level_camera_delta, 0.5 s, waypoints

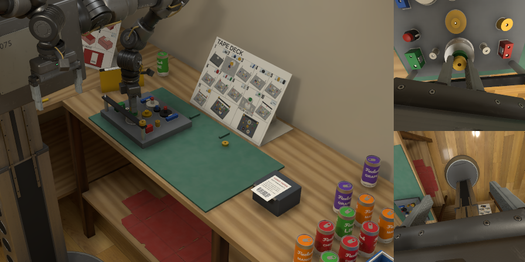R -361 801 1311, 0 100 0, -72 0 -70, 110. L -252 1235 1939, 0 100 0, 34 0 -94, 23. Base. Camera 1335, 0 57 82, 100 0 0

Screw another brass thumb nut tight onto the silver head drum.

R500500500 L500500500500644500477 B500500500
